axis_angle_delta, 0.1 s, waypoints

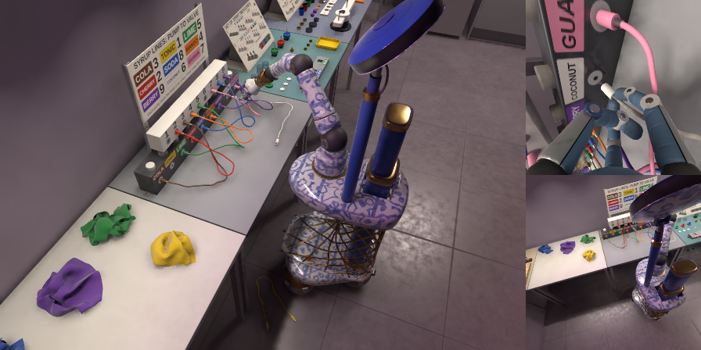R 652 -293 916, 72 15 -67, -68 31 -66, 19, tips 0 28 100, 9 6 147, -11 8 147. Base. Camera -143 1226 2169, 27 -62 -74, -92 -39 -1

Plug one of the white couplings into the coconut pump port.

position: 0.6 -0.2 0.0; rotation: 0.42 -0.48 0.77 0.1; gripper: 0.4; thumb: 0.0 0.0 0.0; index: -0.8 -0.1 -0.4; middle: 0.8 -0.2 -0.4
base: 0.0 0.0 0.0
